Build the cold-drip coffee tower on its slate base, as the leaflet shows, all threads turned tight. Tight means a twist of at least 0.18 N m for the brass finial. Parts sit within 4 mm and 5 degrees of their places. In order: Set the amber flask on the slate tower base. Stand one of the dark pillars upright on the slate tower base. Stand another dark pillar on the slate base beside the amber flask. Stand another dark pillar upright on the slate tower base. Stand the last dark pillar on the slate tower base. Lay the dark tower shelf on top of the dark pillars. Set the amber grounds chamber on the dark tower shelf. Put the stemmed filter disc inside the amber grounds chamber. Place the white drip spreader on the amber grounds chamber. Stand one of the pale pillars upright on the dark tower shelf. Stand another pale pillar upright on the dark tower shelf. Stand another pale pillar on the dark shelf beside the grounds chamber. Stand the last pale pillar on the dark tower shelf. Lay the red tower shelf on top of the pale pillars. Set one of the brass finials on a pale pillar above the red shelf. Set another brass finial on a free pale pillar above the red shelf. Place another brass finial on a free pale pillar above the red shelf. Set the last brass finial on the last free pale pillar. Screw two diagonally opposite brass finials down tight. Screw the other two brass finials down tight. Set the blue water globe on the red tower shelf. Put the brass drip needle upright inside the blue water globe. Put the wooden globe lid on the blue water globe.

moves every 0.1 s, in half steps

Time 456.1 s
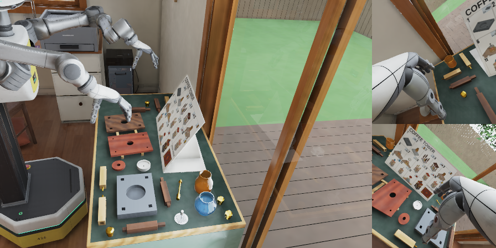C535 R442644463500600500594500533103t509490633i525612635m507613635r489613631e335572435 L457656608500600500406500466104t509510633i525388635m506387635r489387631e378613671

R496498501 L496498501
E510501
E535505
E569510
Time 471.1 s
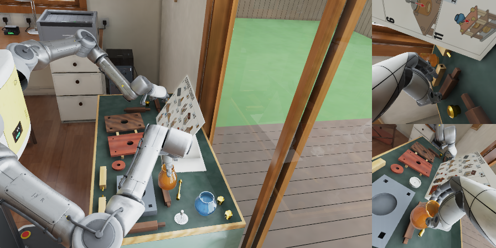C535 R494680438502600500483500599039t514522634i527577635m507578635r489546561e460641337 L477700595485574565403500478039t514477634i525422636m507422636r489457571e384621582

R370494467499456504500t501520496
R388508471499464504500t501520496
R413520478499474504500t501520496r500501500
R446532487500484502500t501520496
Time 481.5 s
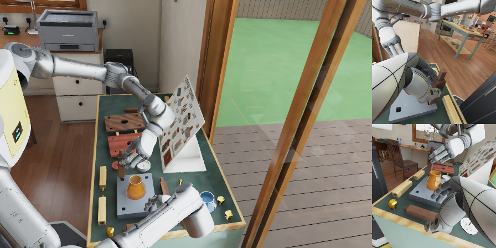C535 R486699396451587503479485597063t512511634i525591636m507590635r489543571e449647322 L456682447427567485480500598018t516467634i525433635m506433635r489454560e429641543

Lt501476491
Lt501476491
Lt501475492
Lt501475492
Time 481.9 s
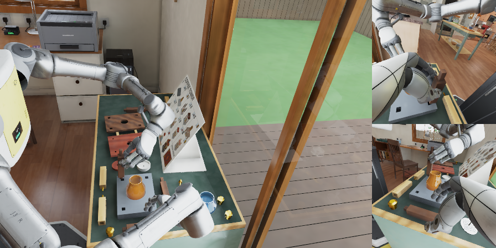C535 R486699396451587503479485597063t512511634i525591636m507590635r489543571e449647322 L455682447427567485480500598018t516468634i525433635m508433635r489454560e429641543

R497496504 L497500504t501475492
Lt501475491i499510497
Lt501475491
Lt501475491
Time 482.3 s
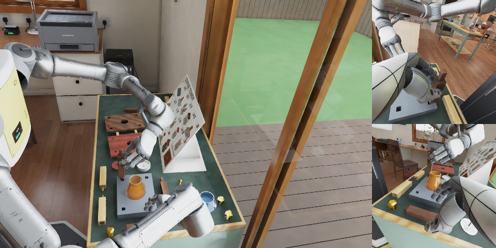C535 R486699397451587503479485597063t512511634i525591636m507590635r489543571e449647322 L455682448427567485479500598018t516468634i526433635m508433635r489454560e429641543

Lt501475491
Rt500503500i500497500m500497500 Lt501475491
Rt501506500i500494500m500494500 L498502502503500496500t501475491
Rt501509500i500491500m500491500 L498508500503500495500t501475491
Rt502510500i500490500m500490500 L498510500t501475491
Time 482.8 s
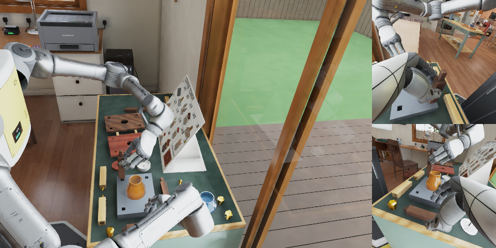C535 R486699397451587503479485597048t513518634i525583636m507583636r489543571e449647322 L456683448429569486479499598018t516468634i526433635m508433635r489454560e429641543

Rt501503500i500495500m500495500 L498510500t501475491
Rt500503500i500496500m500496500 L500510502t501475491
Rt500499500i500499500m500499500 L498510502500498498500t501475491
Rt500507499i500495499m500496499r500500499 L498510502t502475491
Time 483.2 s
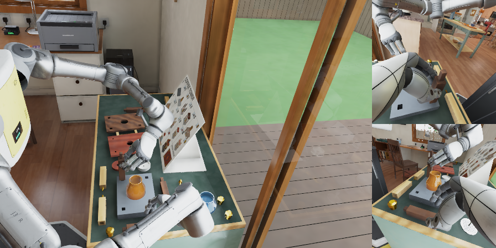C535 R486699397451587503479485597040t514522634i525578636m507578635r489543571e449647322 L456686448429569485479499598018t516468634i526433635m508433635r489454560e429642543

R496498501t500501500i500499500m500499500r500500501 L497510504500496500500t502475491m498515493
Rt500501500i500499500m500499500 L497510504500494500500t502475491
Rt500499500i500501500m500501500r500500501 Lt502475491
Lt502472490i498511496m499516492
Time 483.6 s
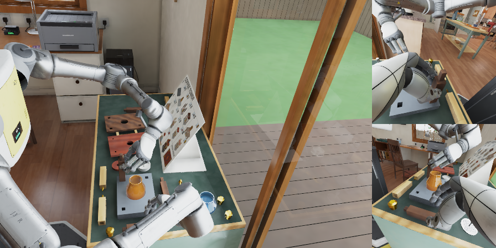C535 R486699396451587503479485597037t514524634i525577635m507577635r489543572e449647322 L456687448430569483476499597018t516468634i526433635m507433635r489454560e428643544

Lt503469488i497513496m499518491
Lt503465486i497515495m499520490
R498500502m500499500 Lt503465486
R497512504t500502500 Lt503466485
R496528507t501511498i500495499m500495498r500500498 Lt503465485
R496536507t500501500i500499500m500499500r500500499 Lt504465486
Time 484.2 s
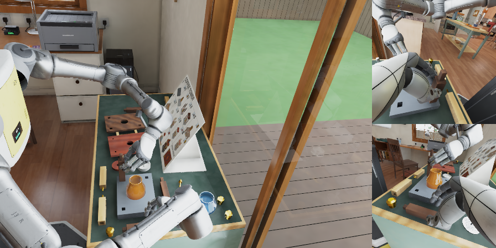C535 R486703397451587503479485597028t515530633i525574635m507574634r489543571e449649323 L456687448430569483476499597018t516467634i526434635m509433635r489454560e427643544

R498536508t500507499i500497500m500496499r500500499 L498500502t504466486
R496528507t499496501i500502501m500502501r500500501 Lt504466486
R497520505 Lt504466486
R497510504 Lt504466486
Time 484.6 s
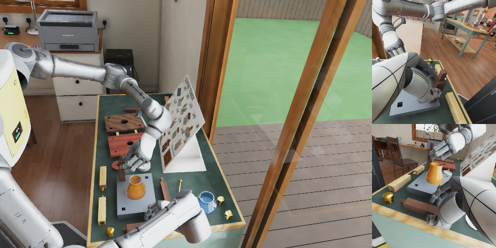C535 R486709398451587503479484597032t515527634i525576635m507575635r489543571e449652326 L456687448430569483476499597018t516468634i526434635m509434635r489454560e428643544

Lt504465486i498514495
Lt504465486
Lt504465486
Rt500500501i500498500m500499501 Lt503472489i498511496m497516492
Rt501504501i500495500m500496501 Lt501489497i499504499m499506498
R498498500498502498500i500495500m500495500 Lt500501500i500499500m501500500
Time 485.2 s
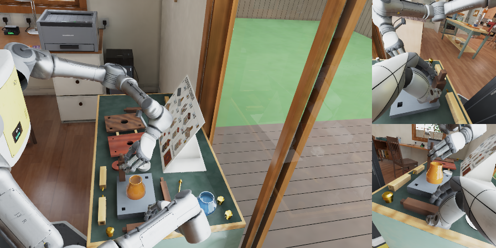C535 R486709398451587503479485597031t515527634i526574636m507574636r489543571e449652326 L456687448430569483476499597019t516468634i526433635m507433635r489454560e428643544

Rt501506500i500495500m500494500 Lm501500500
Rt501506500i500495500m500494500 Li500499500m500499500
Rt501506500i500494500m500495500 Lt500500499
Rt501505499i500497499m500497499 L500496502t500502500i500497500m500498500
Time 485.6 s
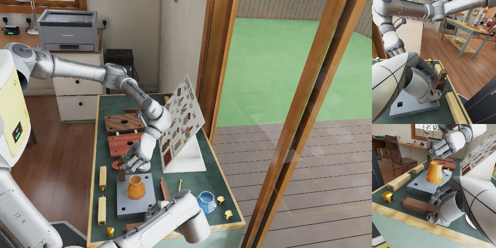C535 R486709398451587503480485597021t515531635i526569636m507568636r489543571e448652325 L456688448430569483476499597023t515470634i526431636m508431636r489454560e428643544

Rt502519494i499491497m500492496r500500498 L511480504t499505500i500494500m500494500r500501503
Rt504531487i497485494m499486493r500500497 L524460511500498500500t499508500i499491500m499490499r500502506e515472497
Rt504536484i497483493m499484492r500500497 L528454543507488504500i499492500r500503507
Rt504534485r500500497 L522462580515472505500m499495500r500502507
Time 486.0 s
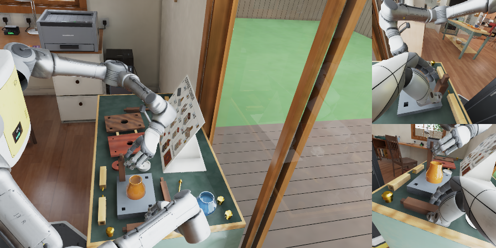C535 R486709398451587503480485597018t516534634i525569635m506568635r489543569e448652325 L460682451430569483473497596039t514477634i526423636m508422635r489456566e428638546

R496488501t504535485i498481493m500483492r500500497 L507482616525456507500t500501500
R496476501502498498500t504534485r500500497 L490502635531444510500r500500503e419440604
R496464501514488493500t504535485r500500497e505488497 L483510633534440513500e411436596
R495458503528476483500t504535485i496482494r500501497 L484512625536438512500e414434580
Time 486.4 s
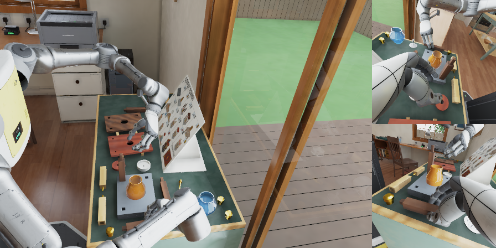C535 R486705398453588505476482595018t516534634i527568635m508568635r489543565e448651324 L460681476433569471441475577041t514478634i525421636m507420635r489457571e413626566

R492458509538468475500t504535485r500501497 L484512615536438512500r500500501
R491462512545462470500t504535484 L486510609536438512500
R490464516549458469500t504535484r500501498 L486510607536438514500
R492466517552456468500t504535484 L487510603536436512500
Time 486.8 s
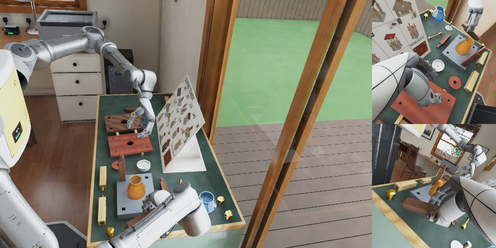C535 R485698401468592523447463576018t516534634i525568635m508567635r489545562e447652323 L458683500443572461418454535041t514478634i525421636m507420635r489457571e395613578

R497470516550458467500t504535484r500501499 L485510601536436512500
R500472512550458467500t504535485r500502499 L484508597536438512500
R502472511549458469500t504535485 L486508597536438514500
R506474511550456467500t504535485 L486510597538438514500
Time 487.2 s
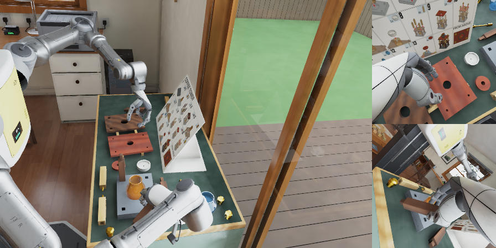C535 R485691405479585548419457541018t516534634i525568635m508567635r489547560e447656327 L456686521456578456419444483041t514478634i525421636m507420635r489457571e383605583

R507474514550456467500t504535485e523496529 L486510597538438514500
R510474512550458467500t504535485e528480524 L486510597538438512500
R507472514550458467500t504535485e529470518 L488508600538436512500
R503472517550458467500t504535485e526480524 L487510602538436514500
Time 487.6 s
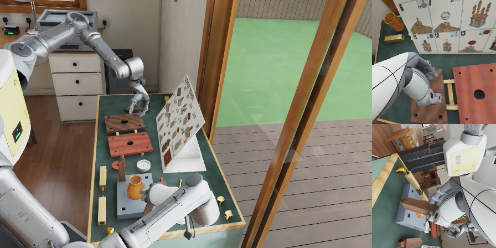C535 R487685409479568570404471499018t516534634i525568635m508567635r489547560e451653331 L454688542468586460443449436041t514478634i525421636m507420635r489457571e378602584

R494474519547460469500t504535485e517498526 L486510605538436514500
R488478520543464472500t504535485 L486512609538438514500
R486494518531472478500t504535485 L486512618538438514500e519506496
R487510512521482486500t504535485 L485516623536440514500e530510492
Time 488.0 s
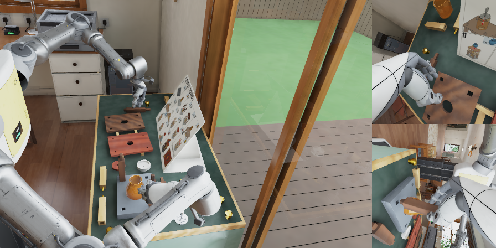C535 R486681414471550581405496469018t516534634i525568635m508567635r489547560e453654335 L451691565476592470484466407041t514478634i525421636m507420635r489457571e379602584

R493514505511490494500t504535485 L489520614532448513500
Rt504535485 L491524594525460509500
Rt504535485 L495532556517476506500
Rt504535485 L496536522509488504500
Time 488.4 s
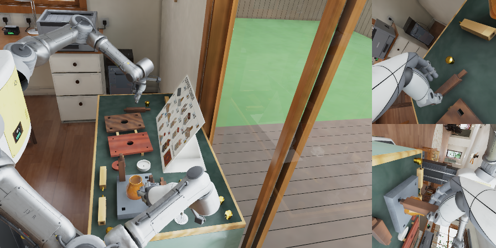C535 R485683415468547582407500465018t516534634i525568635m508567635r489547560e453656336 L449696586478595479515482403041t514478634i525421636m507420635r489457571e383606583

Rt504535485 L498526502
Rt504535485 L498510498
Rt504535485 L498500498502500500500
Rt504535485
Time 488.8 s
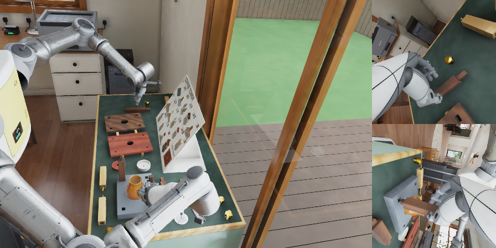C535 R485683415469547582406500465018t516534634i525568635m508567635r489547560e453656336 L449700587477595481517484403041t514478634i525421636m507420635r489457571e384608583

Rt504535485
Rt505535485
Rt505535485
Rt505535485m498482492 L500496498
R499498496t505535485 L501496496
Rt505535485
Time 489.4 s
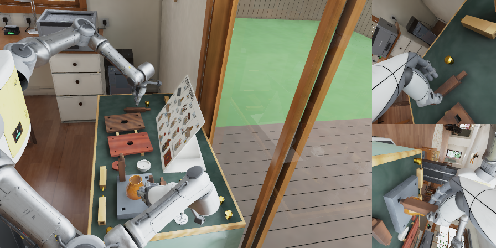C535 R485683414469547582406499465018t516534634i525568635m508567635r489547560e453656336 L450700586477595481517485403041t514478634i525421636m507420635r489457571e385608583

Rt505535485
R496500499t505535485
Rt505535485
R498500500500502500500t505535485
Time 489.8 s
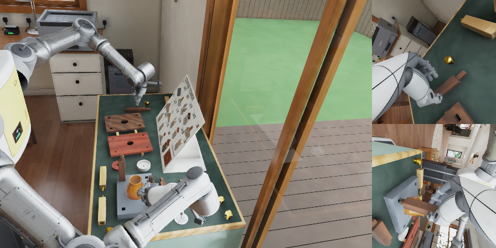C535 R485683414469547582406499465018t516534634i525568635m508567635r489547560e453656336 L450700586477595481517485403041t514478634i525421636m507420635r489457571e385608583

R498504500500504502500t505535485
R496508497497506504500t505535485i498483494
R496510497t505535485
R498510498t505535485
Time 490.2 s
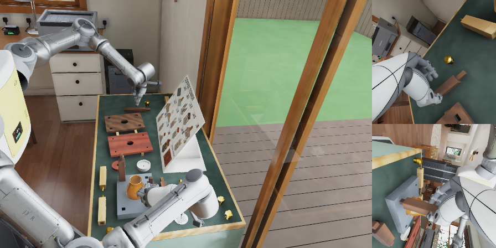C535 R485685414470548583405497468018t516534634i526568635m508567635r489547560e452657336 L450700586477595481517485403041t514478634i525421636m507420635r489457571e385608583

R498510500t505535485
R498510500500498500500t505535485 L498498498
R498510500500496500500t505535485e508494512
R498510498500496498500t505535485e510490510
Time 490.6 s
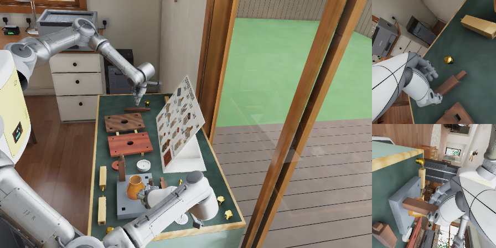C535 R485687415469548582406497466018t516534634i526568635m508568635r489547560e452657337 L450700586477595481517485403041t514478634i525421636m507420635r489457571e385608583

R500508498500496498500t505535485e509490508
R498504498t505535485
Rt505535485
Rt505535485
Rt505535485
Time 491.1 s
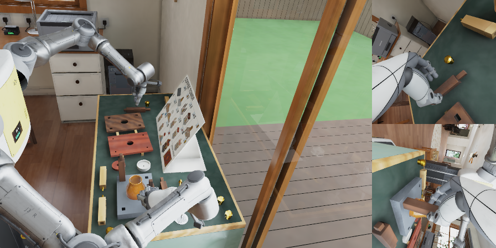C535 R485688414468548582406498465018t516534634i526568635m508567635r489547560e453656337 L450700586477595481517485403041t514478634i525421636m507420635r489457571e385608582

R498498498t505535485
Rt505535485
Rt505535485
Rt506535485
Rt506535485
Rt506535485
Rt506535485
Rt506535485
Rt504527490i498487496m498486495 L498500498t500498500i500502500m500502500
R498500500t501510498i499496499m499495499 L497516495t501495500i500505500m500505500
R498502500t500499500i500501500m501500500 L497532493i500505500
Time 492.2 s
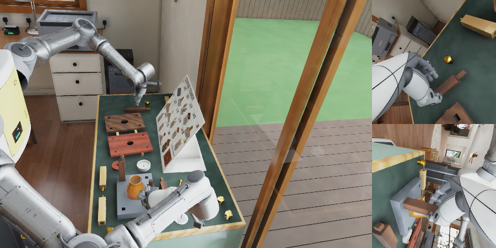C535 R485688414468548582406498465019t516533634i527568636m507568636r489547560e453656337 L449701586477595481517485403037t514476634i525423636m507423635r489457571e385609582

Rm501501500 L500540492t501496500i500506500m500505500
Ri500501500 L500536492t501496500i500506500m500505500
Rt500500499i500501500m500501500 L499526494i500506500m500505500
R499498496t500498499i500503499m500503499 L497514495t501496500i500506500m500505500
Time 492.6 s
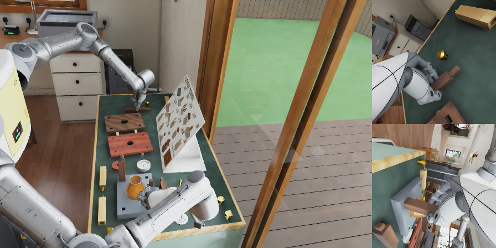C535 R485688414468548582406498465022t515531634i526570636m508570636r489547560e453656337 L450709585476595481517485403025t515471634i525430636m507429635r489457571e387613582

R504484482t499494500i500507500m499507499r500499503 L498504498500500498500t501496500i500506500m500505500
R509466467498502500500t499491500i499509500m499509499r500497507 L498500498t500501500i500501500m500505500
R512458460484512501500t499493500i499506500r500497507 Lm500505500
R510460463467524503500m499503500r500498507 Lt501491498i499506498m499503498r500500499
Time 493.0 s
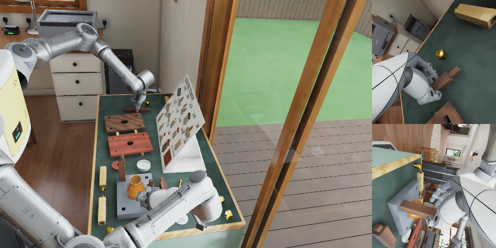C535 R487683409471551581405496468039t514523634i526579635m508578635r489544566e453652333 L450709585477595481517485403023t515472634i526433636m507434636r489457571e387614582

R506464469454534505500t500499500 Lt503476493i498512496m499507496r500500497
R505470475448540506500r500500503 L498496498t504465487i497517494m499513493
R506478479447546508500t500501500e497450463 L498486500t504464486i497519493m499515493r500500497
R506486479449548508500 L500474498t504466487r500500497
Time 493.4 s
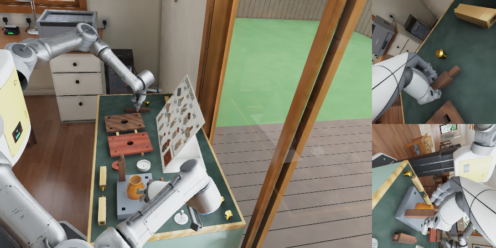C535 R489678403488577563401486499040t514522634i526579635m507579635r489544571e452643324 L450709584477595481517485403018t515468634i525434636m507434635r489457568e387613582

R508492481454552507500 L508458481498502500500t503466487r500500497
R510498484456554507500 L518446461494506499500t503466486r500499497
R513500484458556506500 L530434435484518497500t503466486r500499497
R515500487462558506500 L540426416473532494500t503467486r500499497
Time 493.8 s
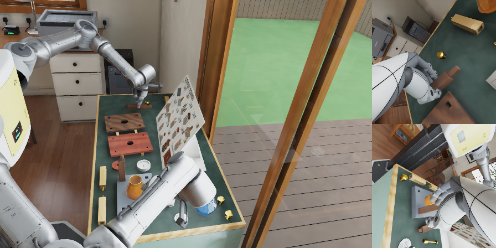C535 R493679399503594535409488541040t514523634i526579635m507579635r489544571e450635318 L453699577477595477511479403018t516468634i525434636m506434635r489456564e387609582

R517496489466562507500 L541430398461542490500t503467486i497520492r500499497e505464497
R517496489468562506500e495470483 L539442390456548487500t503467486
R519496490473564505500e493470482 L538456385452550484500t503467487r500499498
R520496490476566505500e490474481 L536466385449550481500t503467487r500499499
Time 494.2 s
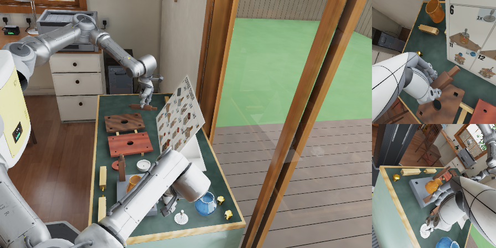C535 R497678395509599509437499578040t514523634i526579635m507579635r489544571e449629313 L462686554474587459478453415018t516468634i525433636m506434635r489455561e387603582

R520498490481568504500 L532478386448548477500t503467486r500499499
R522498490485570503500 L531484388448546473500t502467486
R523496488491570502500 L527488387447542469500t502467486
R523496486495570503500 L525492387448538465500t502467487
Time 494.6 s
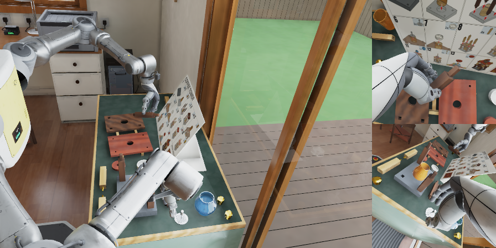C535 R502678393506600493482508598040t514523634i526579635m507579635r489544571e446625309 L469682530471574439444435449018t516468634i525433636m506434635r489454560e387606582

R526496485500570502500 L526494385447534458500t502467487
R528494483504570501500 L524496382448530455500t502467487
R530494482508566500500 L522498376449524451500t502467487
R530494484510560500500 L518500371451516449500t502467487e508578489
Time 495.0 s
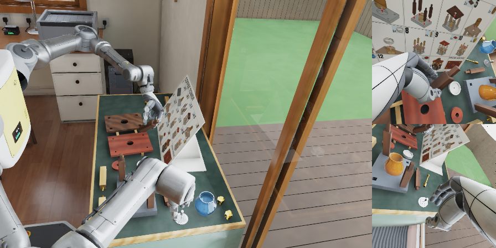C535 R508677390500600494531506595040t514523634i526579635m507579635r489544571e442624305 L474681504475557422417445487018t516468634i525433636m506434635r489454560e388617581

R526496485511548498500 L515504368454508448500t502467487
R521496488509534498500 L509506365458502446500t502467487
R510498492506518499500 L501508367463496452500t502467487e485672454
L492510370468492457500t501467487
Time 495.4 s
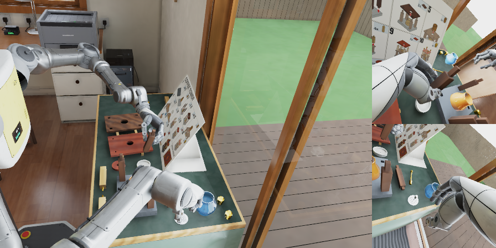C535 R513677388500600500555500584040t514523634i526579635m507579635r489544571e439625303 L477681476489539409403477502018t516468634i525433636m506434635r489454560e388641576

L491516388475488464500t501467487
L492518402480486469500t501467487
L494526431486490479500t501467487
L496532460492494488500t501467487
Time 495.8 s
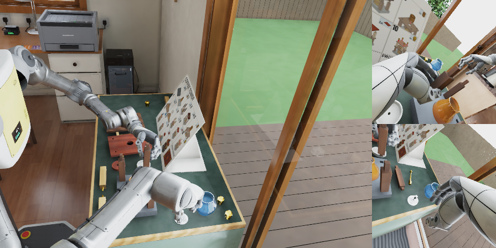C535 R512677387500600500555500584040t514523634i526579635m507579635r489544571e439626303 L477684456502528404400498497018t516468634i525433636m506434635r489454560e379677557

L497524485495496495500t501467487
Lt501467487
Lt501467487
L498500500t501467487
